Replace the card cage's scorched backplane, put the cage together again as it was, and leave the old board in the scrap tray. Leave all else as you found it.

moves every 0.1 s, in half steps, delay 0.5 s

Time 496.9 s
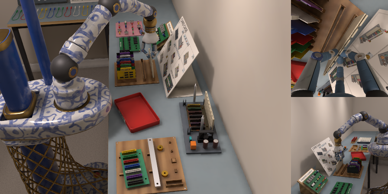C539 R503728625500600494600501509004t500488647i506506645m494506645e458633571

R499508494506500499500
R501510492506500499500
R501508492506500499500
R501506494
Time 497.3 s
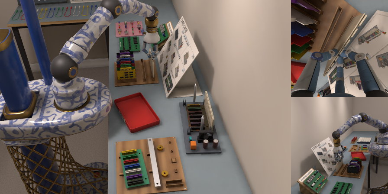C539 R504729626499600495600501508004t500488647i506506645m494506645e459635571

R498502498502500500500
hold
hold
Rt500506497i496495496m505495496
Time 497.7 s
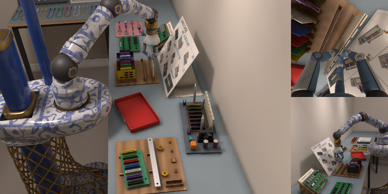C539 R504731625500600498600500508004t500487647i506506645m493506645e460632569

R500500500t500501499i499499499m501499499
Rt500499500i501500500m499500500
Rt500499500i501501500m499501500
Rt500499500i502501500m498501500
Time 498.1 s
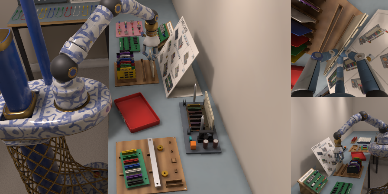C539 R504732625500600500600500508006t500486647i507506644m493507645e460632569

Rt500498500i502501500m497501500
Rt500494500i507503501m493503501
Ri507502501m493502501
R500498500t500499500i505501502m496501502
R500480500t500496499i507502501m493502501
R500458498t500491500i511505501m490505501
R506454482t500486500i514508500m486507500
R512466461t500484500i516509500m484509500
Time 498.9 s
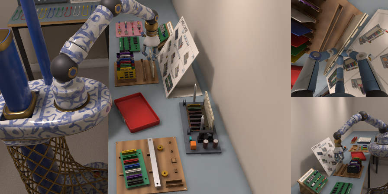C539 R504732625500600500600500508016t500481647i511509645m488509645e460632569

R518476433500502498500t500483500i516509500m484509500
R522478412t500483500i516509500m484509500
R521480397500502500500t500485500i514508500m485508500
R522484394498502500500t500490500m490506500
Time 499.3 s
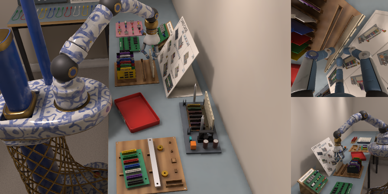C539 R504726624500600500600500509034t500474647i521512646m479512646e459628567

R522488394498502500500i505503500
R520490391498502500500
R522490392500502500500
R524492392500502500500
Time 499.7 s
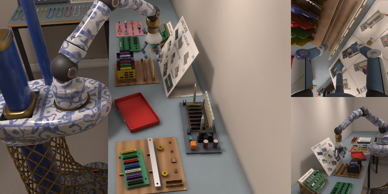C539 R508721609501600500600499508078t500452647i540523647m460523647e459617557

R526494394
R528496392498502500500
R532496394
R533498397498502500500
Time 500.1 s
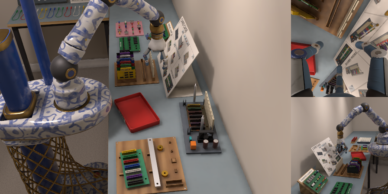C539 R513719587502600500600498506093t500445647i547527647m453527647e459609545

R539502399
R545504400500502498500
R553506402500504498500
R557508405
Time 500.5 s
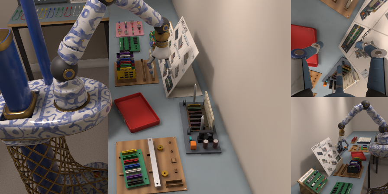C539 R518718564502600500600498505093t500445647i547527647m453528647e460605534

R564512411
R570518418500502498500
R575526428
R580532437498502498500
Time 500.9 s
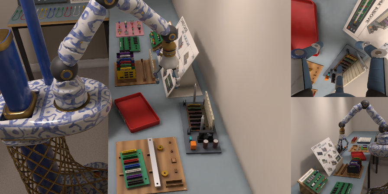C539 R527718543503600501600497503093t500445647i547527647m453528647e464606525

R568540454498502498500
R551548472
R527550486
R510548497
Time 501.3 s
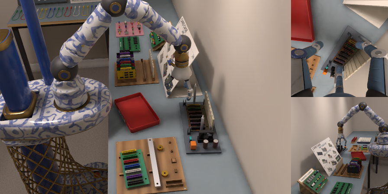C539 R540721525503600501600497502094t500445647i547527647m453528647e474613518

R502532500
R500514502
hold
hold
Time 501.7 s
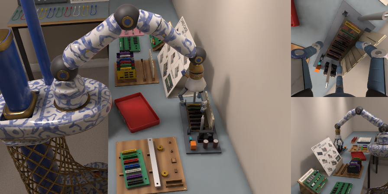C539 R553730516503600500600497501094t500445647i547527647m452528647e484625515

hold
R500498500
hold
R500498500
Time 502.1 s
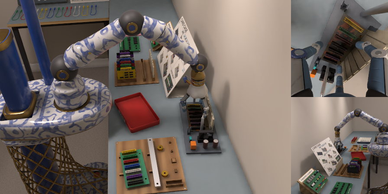C539 R554736516504600500600496501094t500445647i547527647m452528647e485627515

R500498500
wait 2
R508512501500502500500
R514526499
R514536499
R510536501t500503500i498499500m502499500
R504534500t500508500i493496500m507496500
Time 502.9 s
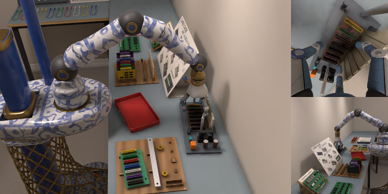C539 R554735516504600500600496501094t500445647i547527647m452528647e485627515

R502532500t500503500i498499500m502499500
R500522500t500504500i494497500m506497500
Rt500508499i489493499m511493499
Rt500513498i485490497m516490497
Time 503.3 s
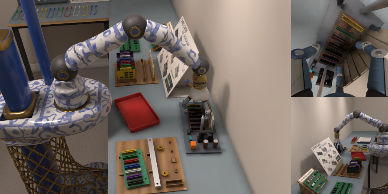C539 R556742516503600500600497500093t500446647i547527647m453527647e488632515

hold
Rt500515498i487491497m512491497
hold
Rt500514498
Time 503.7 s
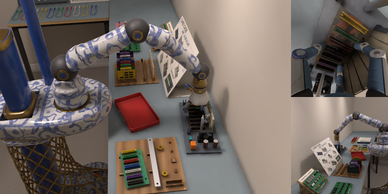C539 R557746516504600500600496500078t500451647i539524647m460524647e490635515

hold
R500498500
R500492500
R500484500
R498474500
R496466500
R494460499
